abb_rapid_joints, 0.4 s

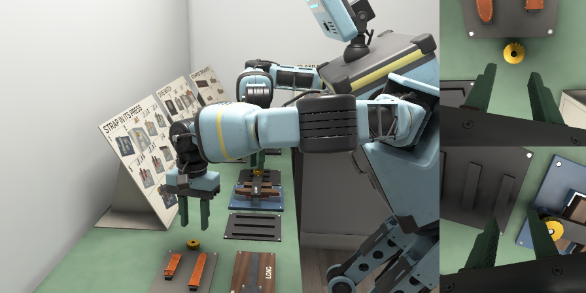R joints 123 17 -95 114 93 -85 -114, 391 -16 67, 1 -1 -100, -50 87 -1, 35. L joints 136 56 -117 97 99 -77 111, 527 349 58, 0 0 -100, 96 -29 0, 39. Torso joints 394. Base. Camera 379 1186 500, 10 -95 -30, -100 -10 -2
T_ROB_R: MoveAbsJ [123.3,17.1,-95.5,113.7,92.8,-84.8,-113.7], vmax, fine, tool0;
T_ROB_R: g_MoveTo 35.2;
T_ROB_L: MoveAbsJ [136.3,55.5,-117.1,96.8,99.2,-77.2,110.9], vmax, fine, tool0;
T_ROB_L: g_MoveTo 39.2;
Set_torso [394.0];
Set_base [0.0,0.0,0.0];

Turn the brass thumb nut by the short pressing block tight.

T_ROB_R: MoveAbsJ [123.0,12.7,-94.7,112.6,93.2,-85.0,-110.4], vmax, fine, tool0;
T_ROB_R: g_MoveTo 35.9;
T_ROB_L: MoveAbsJ [136.2,55.4,-117.2,96.5,99.2,-77.1,110.8], vmax, fine, tool0;
Set_base [0.0,0.2,0.0];
